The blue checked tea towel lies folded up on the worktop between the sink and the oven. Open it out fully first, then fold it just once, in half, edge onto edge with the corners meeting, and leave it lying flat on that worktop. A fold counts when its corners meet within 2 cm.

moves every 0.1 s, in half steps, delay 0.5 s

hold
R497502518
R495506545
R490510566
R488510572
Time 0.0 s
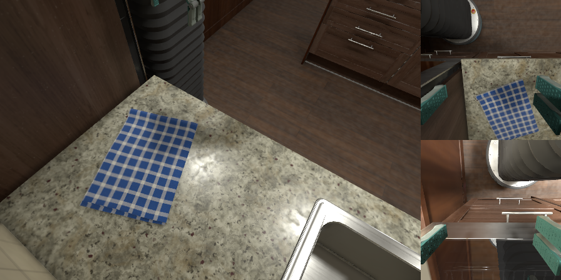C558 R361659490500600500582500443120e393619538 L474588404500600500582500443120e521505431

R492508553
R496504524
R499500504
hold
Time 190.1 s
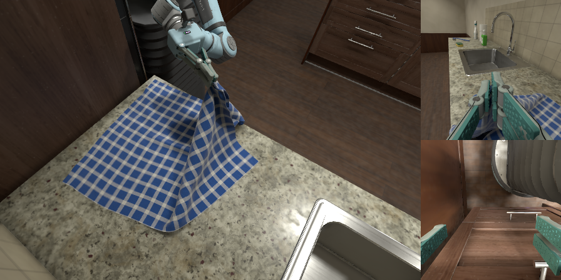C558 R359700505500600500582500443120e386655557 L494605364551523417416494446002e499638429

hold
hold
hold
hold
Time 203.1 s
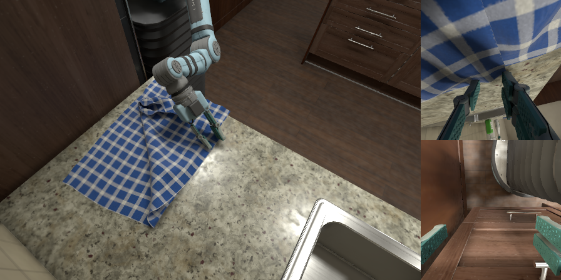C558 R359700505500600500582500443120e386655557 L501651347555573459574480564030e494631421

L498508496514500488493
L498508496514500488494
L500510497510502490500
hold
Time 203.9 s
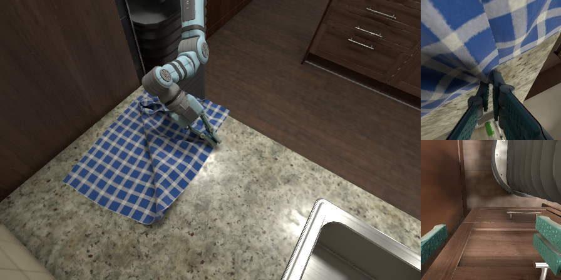C558 R359700505500600500582500443120e386655557 L501651347566568469569459559005e484629418

hold
L501508498500500503500
hold
hold
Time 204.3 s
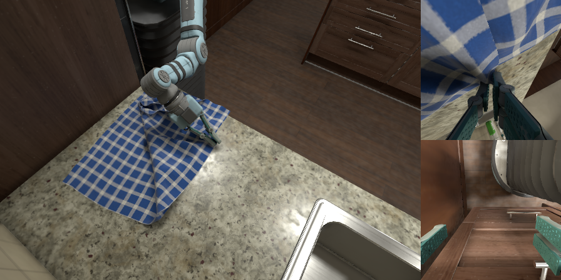C558 R359700505500600500582500443120e386655557 L501651347567568469569458559004e484629418

L503506500
hold
hold
L501504498
hold
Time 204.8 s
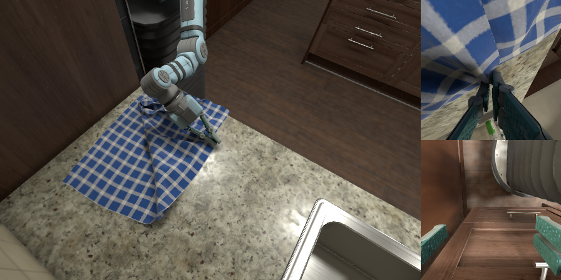C558 R359700505500600500582500443120e386655557 L501651347567568469569459559004e484629418

hold
hold
hold
hold
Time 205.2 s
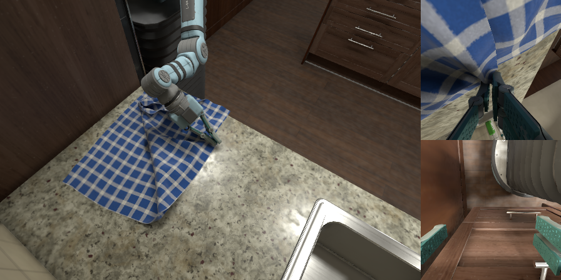C558 R359700505500600500582500443120e386655557 L502651347567568469569459559003e484629418

hold
L498488499502512511500
L497472500502524521500
L496462502502530526500
L496462502500530524500
L489460502501532523500
L484458501502534521500
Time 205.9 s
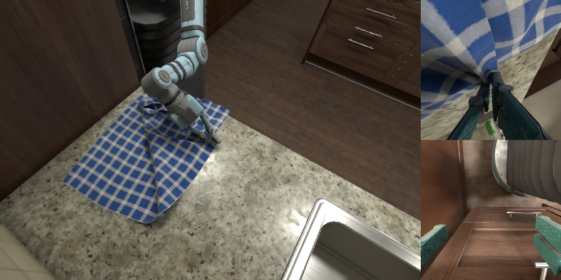C558 R359700505500600500582500443120e386655557 L502651347566568469570459558002e486629418

L481460499502534518500
L481462496501534520500
L479462495503534519500
L476458496505536518500
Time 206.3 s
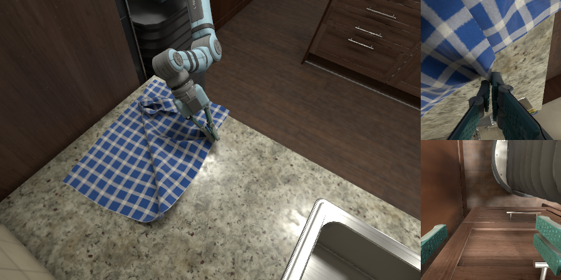C558 R359700505500600500582500443120e386655557 L500642347543579455589474539002e501625419

L475458494504538515500
L475460494504536512500
L482474497501522508500
hold
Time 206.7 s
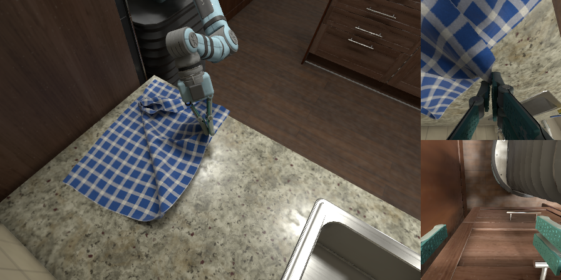C558 R359700505500600500582500443120e386655557 L496634346520584449598486515002e512618419

hold
hold
hold
hold
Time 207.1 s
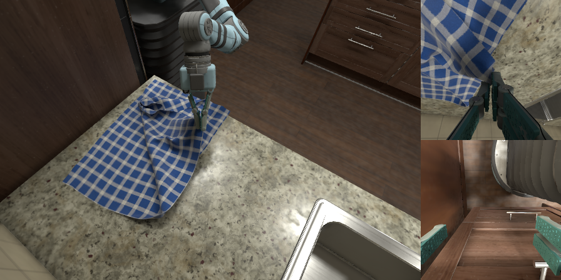C558 R359700505500600500582500443120e386655557 L491627346501586449600494493002e516611418

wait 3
L490482498502516504500
L476462496503532509500
L470456494502538511500
L467460492500538510500
L462464491498538506500
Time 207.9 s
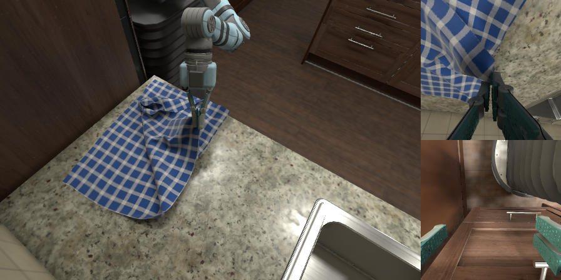C558 R359700505500600500582500443120e386655557 L491627346501586448600495492002e516611418

L461466490495536504500
L456468489490536500500
L454470490485536497500
L452474491481532492500
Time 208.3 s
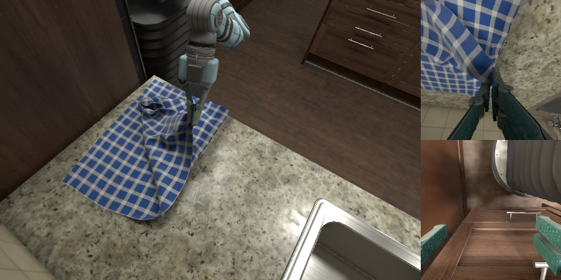C558 R359700505500600500582500443120e386655557 L486620345484586452596501470002e513607415

L448478491482532487500
L448482488486532485500
L446484487487530484500
L443486487485530482500
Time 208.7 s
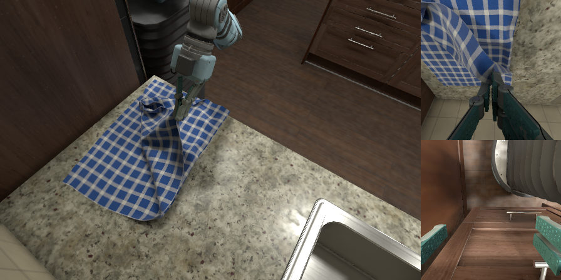C558 R359700505500600500582500443120e386655557 L477613342470584455584500446002e506605411

L445490488484530481500
L445494488485530482500
L445498488485532482500
L445502488485532482500
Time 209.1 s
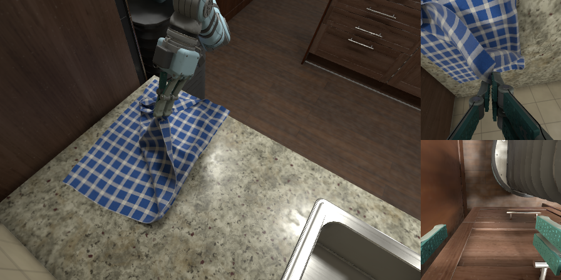C558 R359700505500600500582500443120e386655557 L467608340467582453568486428002e495604407

L446506489485530482500
L445510488487530481500
L449512489488528482500
L467508492491518489500
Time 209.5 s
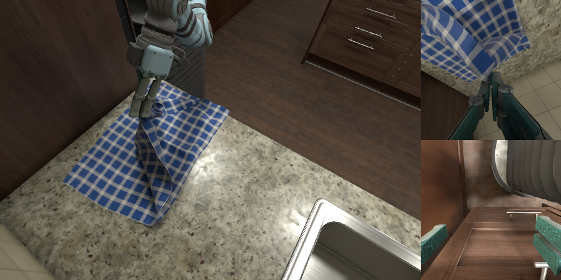C558 R359700505500600500582500443120e386655557 L454606337467581452547470417002e483602405

hold
hold
hold
L502500501
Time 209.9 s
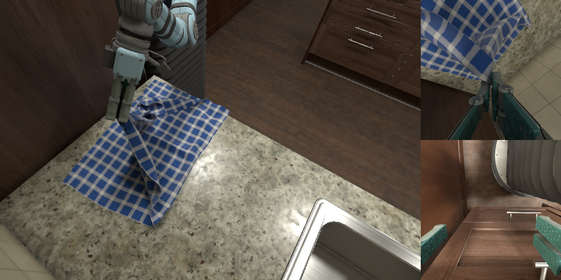C558 R359700505500600500582500443120e386655557 L443608335467582452522457412002e473601405

hold
hold
hold
hold
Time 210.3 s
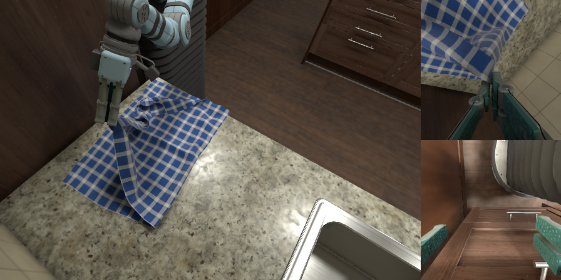C558 R359700505500600500582500443120e386655557 L440609334467581452516454413002e472601405

hold
hold
hold
hold
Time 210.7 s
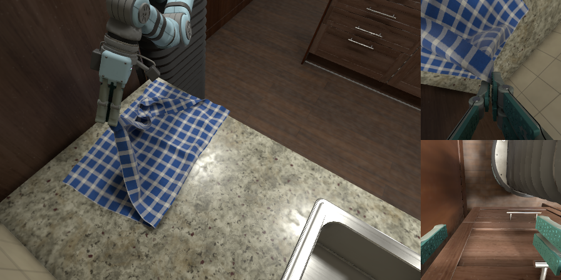C558 R359700505500600500582500443120e386655557 L440609334467581452516454412002e472601405

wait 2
L496500499500502500500
L476508496495514494500
L457516492489526488500
L446522489487530484500
L446524489487532484500
L449528489486534485500
L453532487485536490500
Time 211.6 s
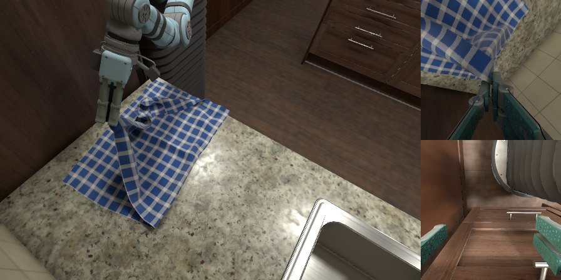C558 R359700505500600500582500443120e386655557 L439609334467581452514454412002e471601405

L458536487483534493500
L459538489481534496500
L464540489478532497500
L465542490475530494500
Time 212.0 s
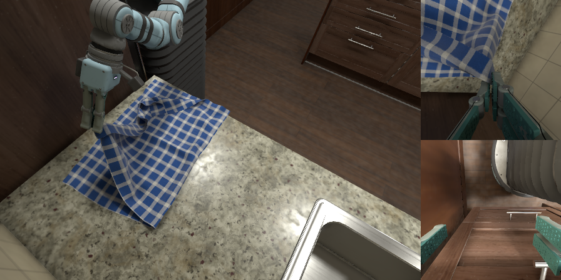C558 R359700505500600500582500443120e386655557 L429614331466581453489447416002e464600406

L468542490470528494500
L470540491469524495500
L472540491469522495500
L477540491467520494500
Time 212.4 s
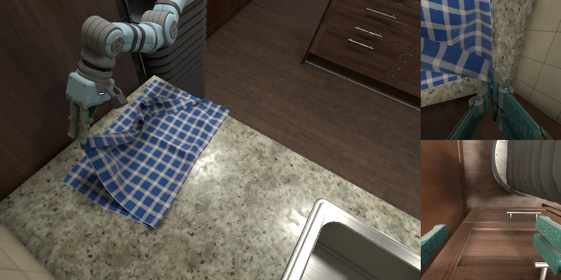C558 R359700505500600500582500443120e386655557 L419623328457577453464437431002e462603408

L481542492466518493500
L484540491467516492500
L489526495479510495500
hold
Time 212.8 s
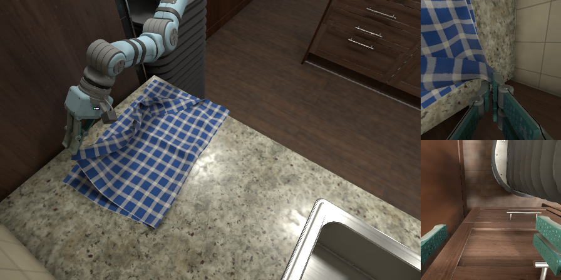C558 R359700505500600500582500443120e386655557 L413631327452569447451428451002e461612411

L500500500
L502500501498500499500
hold
hold
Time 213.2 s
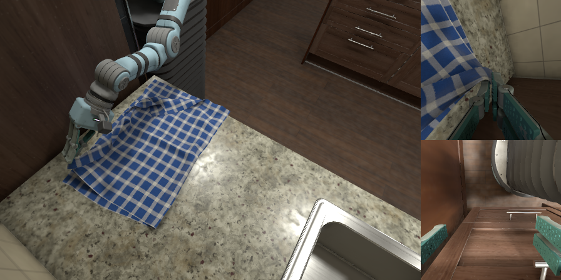C558 R359700505500600500582500443120e386655557 L409640325448559439442423474002e462619414

hold
hold
hold
L498506496491508491500
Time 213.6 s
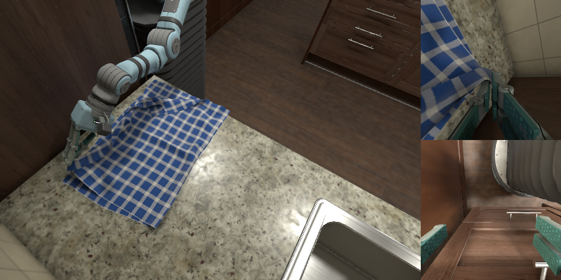C558 R359700505500600500582500443120e386655557 L409640325448558438442422476002e462620414

L496514492481514482500
L494516491476514478500
L496516492476514478500
L495514494476514478500
L495516494477514477500
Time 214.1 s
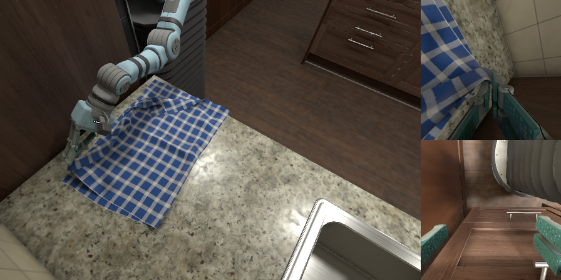C558 R359700505500600500582500443120e386655557 L409641324448558438440423479002e462619414

L496516492477514477500
L496516492476514478500
L496516492476514478500
L496514492478514480500
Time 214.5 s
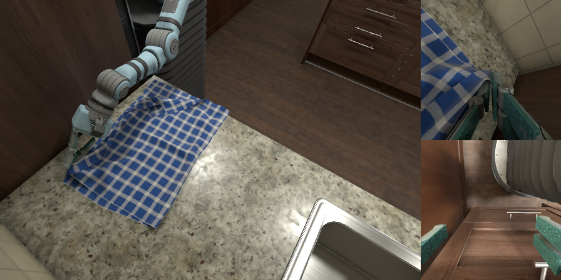C558 R359700505500600500582500443120e386655557 L407644322450555433425434501002e460620415

L496508495486510485500
hold
hold
hold
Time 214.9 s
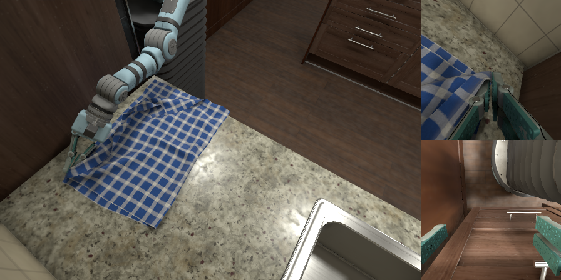C558 R359700505500600500582500443120e386655557 L406648320452551429417448520002e459621416

hold
hold
hold
L495498504502498504518
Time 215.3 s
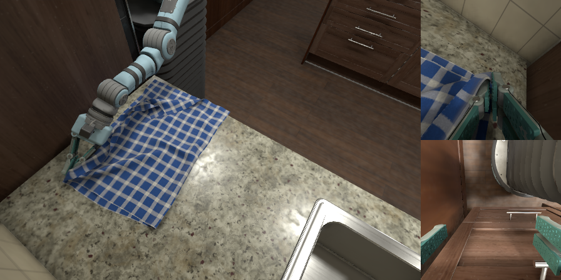C558 R359700505500600500582500443120e386655557 L406649320452550428415453524002e458621416

L490496510504498508522
L491494516506498512500
L495490521510498514500
L506482526515496513500
L514472529520494514496
L521464527526492511500
L526456523532490510493
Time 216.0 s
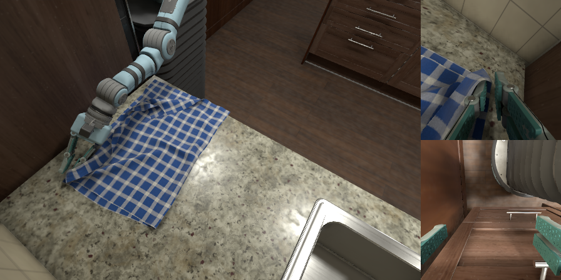C558 R359700505500600500582500443120e386655557 L405648322451550429417449522024e459623417

L531452519534488511500
L536452518532486513500
L549458514530482513500
L562460509527478517500
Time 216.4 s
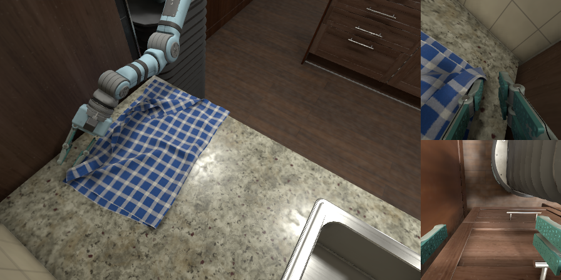C558 R359700505500600500582500443120e386655557 L406644327448553433422439512020e462626418

L569466506523478519500
L570470505521478519500
L545482502514486512500
L517494500
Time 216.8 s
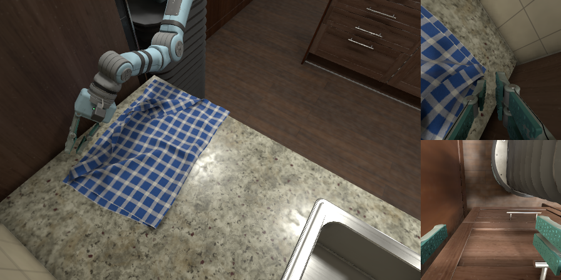C558 R359700505500600500582500443120e386655557 L413634332449563441427432490014e467622415

hold
hold
L484514477495486507510
L469530454491474516500
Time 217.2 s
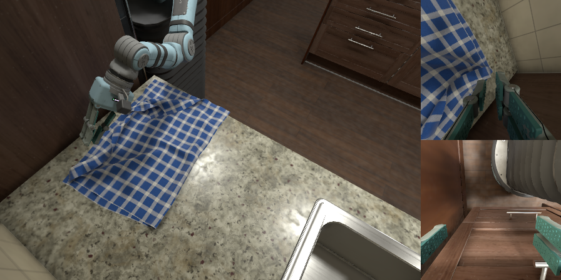C558 R359700505500600500582500443120e386655557 L427627333450566443440427468014e477621413

L461538441491472523500
L461538441493474527500
L465544449498478528500
L474550460501484523500
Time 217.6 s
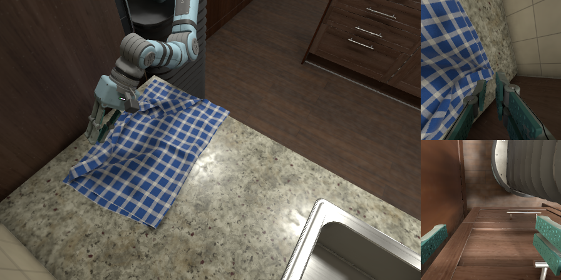C558 R359700505500600500582500443120e386655557 L428627332450566443441427466014e476621413

L487558476501490513500
L496562492
L501540498
hold
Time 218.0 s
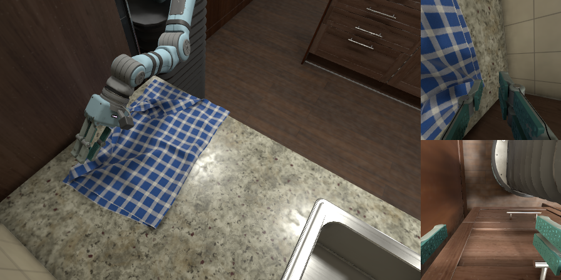C558 R359700505500600500582500443120e386655557 L419636320452555432462417460024e467620413

hold
hold
L488500511500504500500
L475500519500508500500
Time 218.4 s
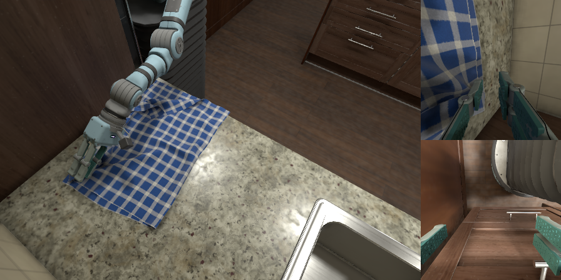C558 R359700505500600500582500443120e386655557 L417648316451552430471415457024e465619413

L467500523499512502500
L463498525496518502500
L463498528496522502500
L466498528499522502500
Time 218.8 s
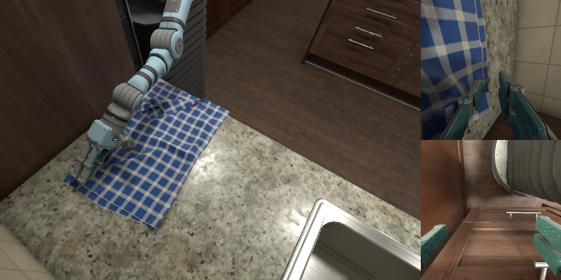C558 R359700505500600500582500443120e386655557 L417648316451552430471414457024e465619414

L479498517502514501500
hold
L499500502
hold
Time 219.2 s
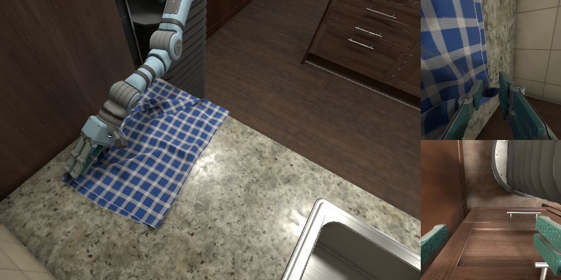C558 R359700505500600500582500443120e386655557 L409648321444550434467414462024e464622415

hold
hold
hold
L502502501
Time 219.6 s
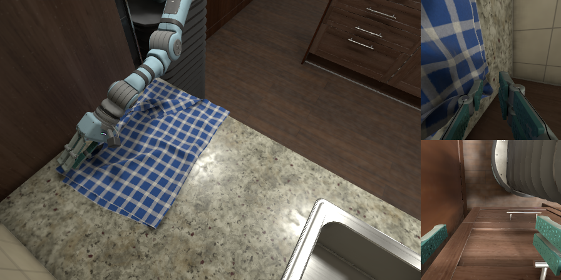C558 R359700505500600500582500443120e386655557 L405648324438550439464414465024e463621415

hold
L500500500
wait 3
L490500515497508500500
L481498528496516502500
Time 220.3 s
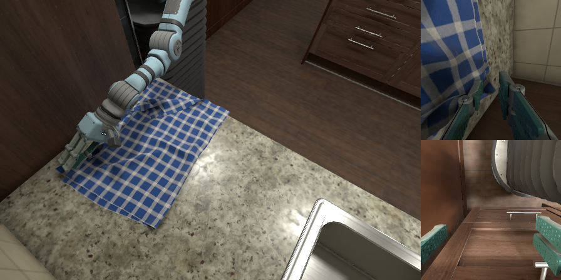C558 R359700505500600500582500443120e386655557 L406648324438550439465414464024e463621415

L481500538496518502500
L487498540499516502500
L495496538500514500500
L502492533500512500500
L504474522503506500500
